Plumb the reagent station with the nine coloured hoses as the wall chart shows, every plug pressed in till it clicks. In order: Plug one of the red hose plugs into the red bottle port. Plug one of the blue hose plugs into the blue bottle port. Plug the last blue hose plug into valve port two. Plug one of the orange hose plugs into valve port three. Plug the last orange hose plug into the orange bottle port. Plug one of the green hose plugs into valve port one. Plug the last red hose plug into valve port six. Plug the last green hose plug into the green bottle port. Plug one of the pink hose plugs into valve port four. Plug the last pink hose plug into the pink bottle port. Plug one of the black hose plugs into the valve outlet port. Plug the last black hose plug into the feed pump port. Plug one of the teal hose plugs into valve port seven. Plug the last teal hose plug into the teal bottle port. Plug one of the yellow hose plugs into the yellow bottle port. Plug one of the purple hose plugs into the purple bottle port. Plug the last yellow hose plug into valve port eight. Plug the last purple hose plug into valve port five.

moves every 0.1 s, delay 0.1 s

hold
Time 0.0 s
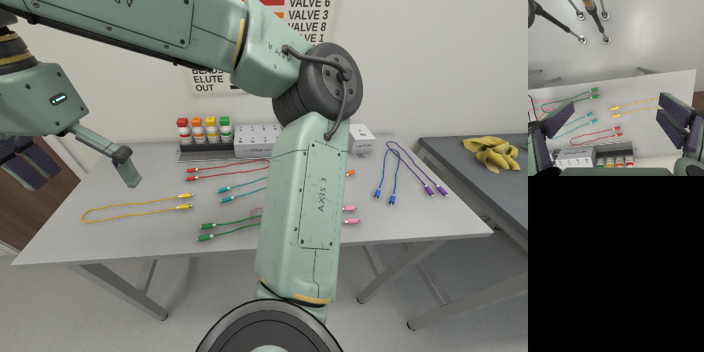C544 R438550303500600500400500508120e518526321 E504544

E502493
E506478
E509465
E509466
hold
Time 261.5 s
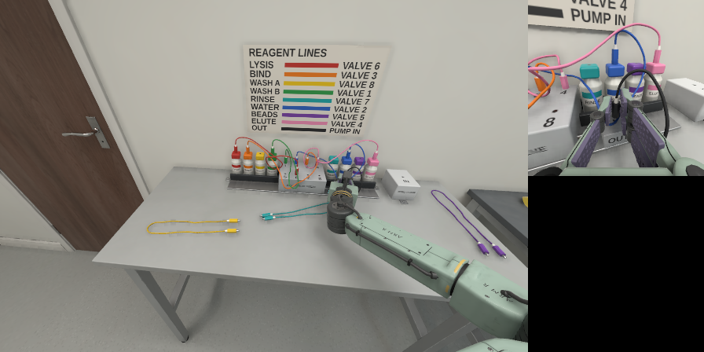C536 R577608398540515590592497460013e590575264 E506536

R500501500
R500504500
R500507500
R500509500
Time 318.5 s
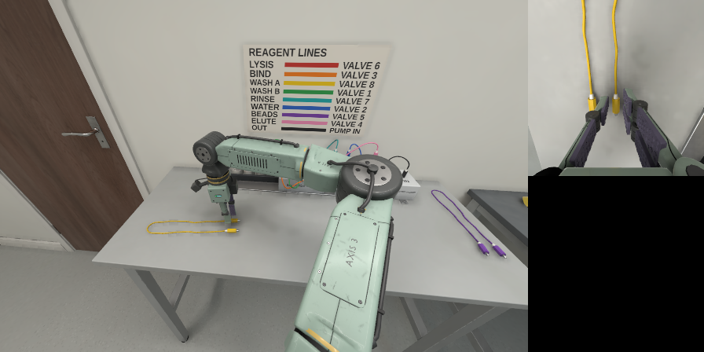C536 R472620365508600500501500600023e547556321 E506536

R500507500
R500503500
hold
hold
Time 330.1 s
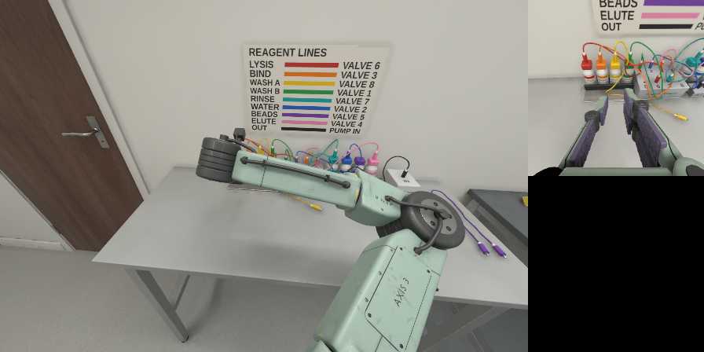C536 R490579376516557580598499482025e566566308 E506536

hold
hold
R500500500
B502496500
B504489500
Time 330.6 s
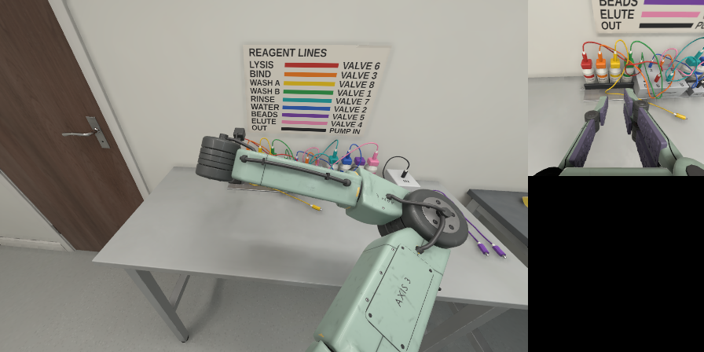C536 R490579376516558580598498482025e566565308 E506536

B507480500
B510473500
B512467500
B514464500
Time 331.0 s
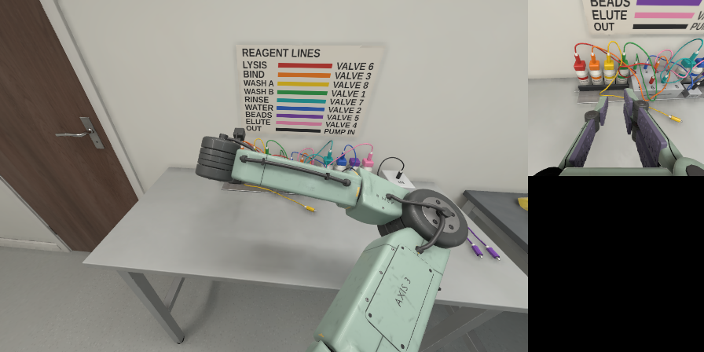C536 R490579376516558580598498482025e567565308 E506536

B514461500
B515460500
B514461501
B514463501
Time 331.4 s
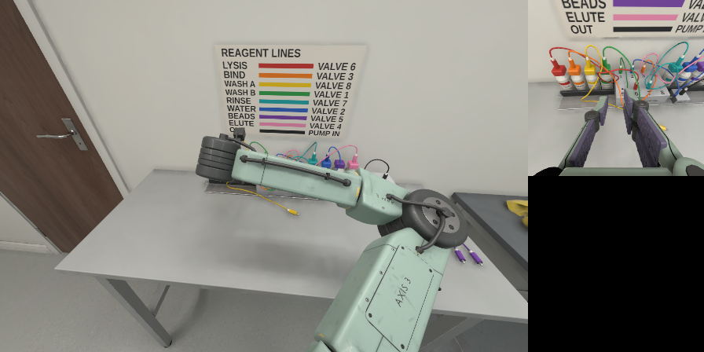C536 R490579376516558580598498482025e566565308 E506536

B512468500
B510474500
B507480500
B504489500
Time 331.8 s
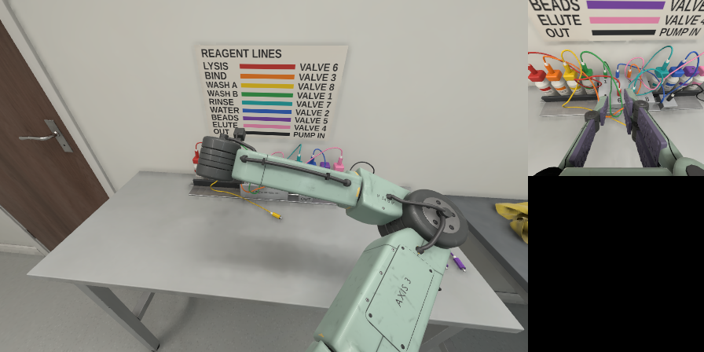C536 R490579376515558580598498482025e566565308 E506536

hold
hold
R500498498500500500520 B500500500
R503496495499500501500
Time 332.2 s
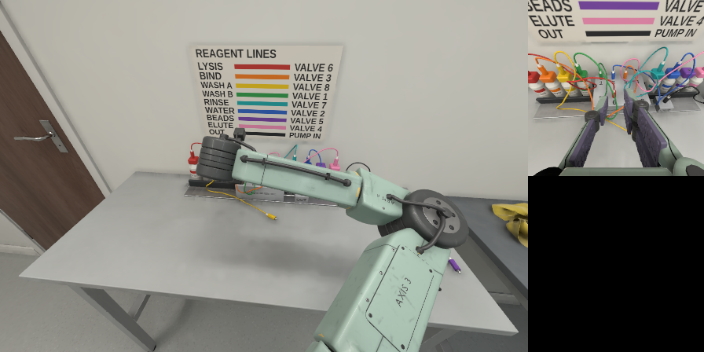C536 R490579376515558580598498482025e567565308 E506536

R511489488496501502500e509483485
R519484479494501503500e516479474
R532481472492502504500e524478460
R544484470490502505500e530490452
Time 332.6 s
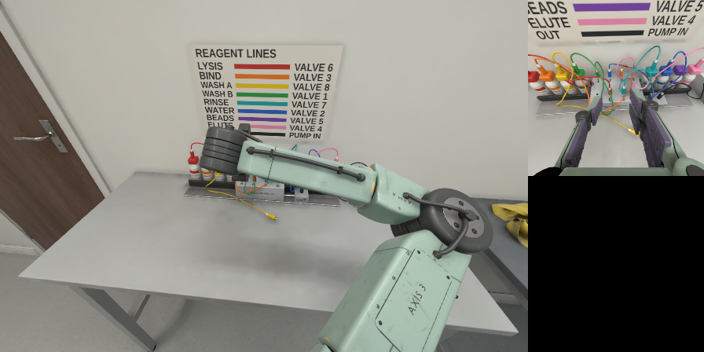C536 R494575371515562577598500481045e570560302 E506536

R554488471488503505500e531503451
R558494473488503505500e529515452
R559499477488503505500e525508446
R562502478488503505500e521509446
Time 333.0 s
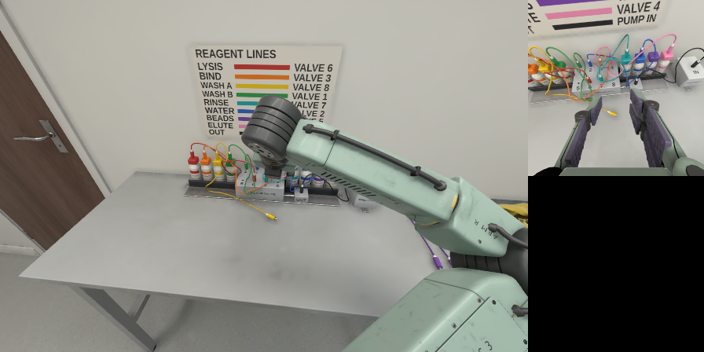C536 R514570359512573567597504477045e582560283 E506536

R563504479488504505500e517514452
R563507480488504505500e512508452
R563509482488504505500e508504455
R562509482488504504500e505503462
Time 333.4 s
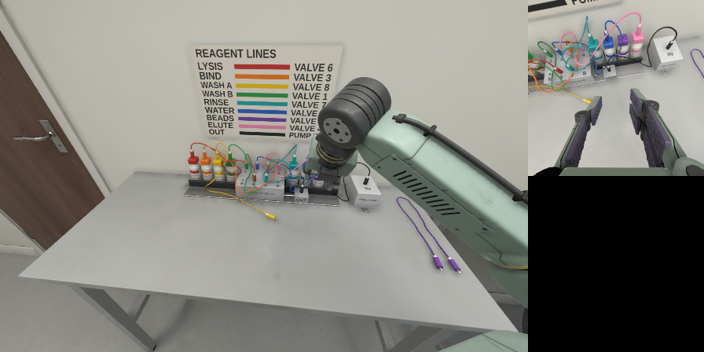C536 R539572350509584553596507472045e589564261 E506536

R561512483488504504500e502498464
R561513485488504503500e500495471
R560515485488504503500e499495478
R560517485488504503500e498492481
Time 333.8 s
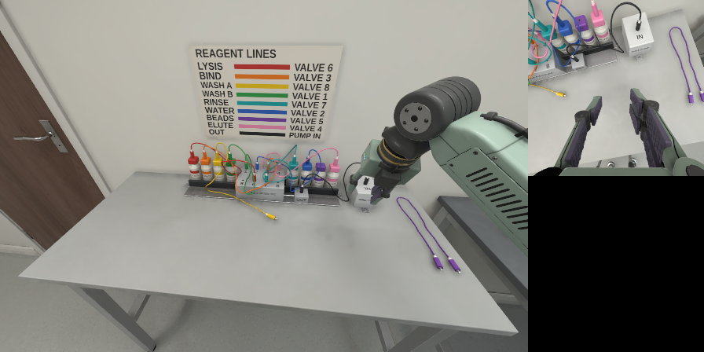C536 R565576342506592538593508465045e590564246 E506536

R561518485488504503500e498492487
R560520486488504503500e499497495
R558524487488504502500e498492500
R556527488488504501500e498490503
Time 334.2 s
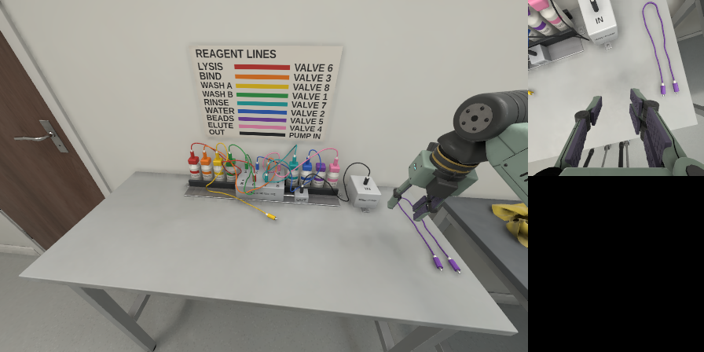C536 R590584336501598521591508459045e589562241 E506536

R554530488489505501500e500497509
R551535489489505501500e502506515
R542538492489504501500e502511516
R531536495491503501500e502511516
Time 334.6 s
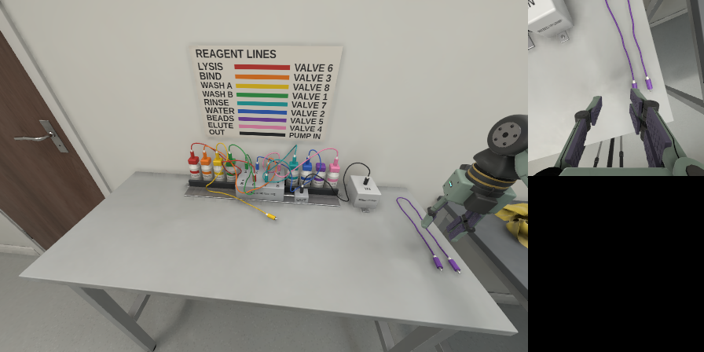C536 R612596330498600505588504453045e589561244 E506536

R519531497493502500500
R511523498495501499500
R504514500
R502507500
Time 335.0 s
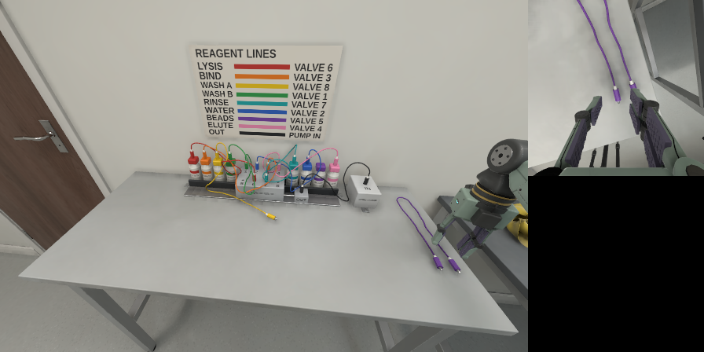C536 R622609328496600495587501450045e590565249 E506536

hold
R500501500
hold
hold
hold
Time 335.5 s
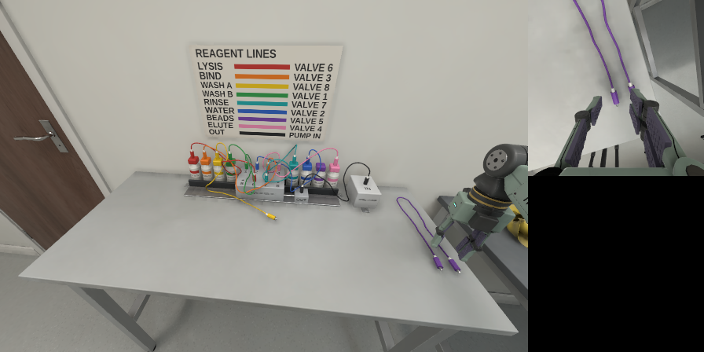C536 R622611328497600494586500450045e590566250 E506536

hold
hold
R499500500
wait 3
R500502500500500500483
R500504500
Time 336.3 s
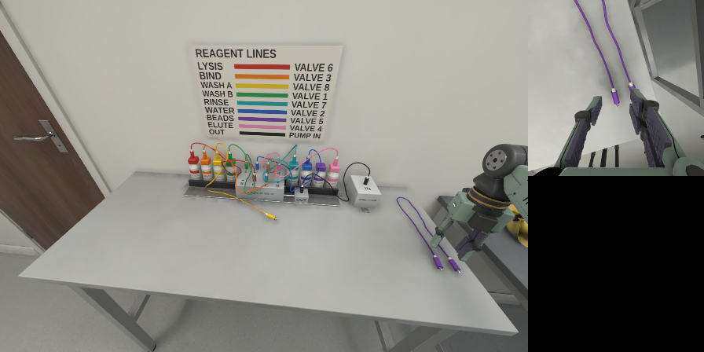C536 R622611328497600494586500450045e590566249 E506536

R500511500500499501500
R499517500500498501500
R499520500
R499520500500499500500e501507497
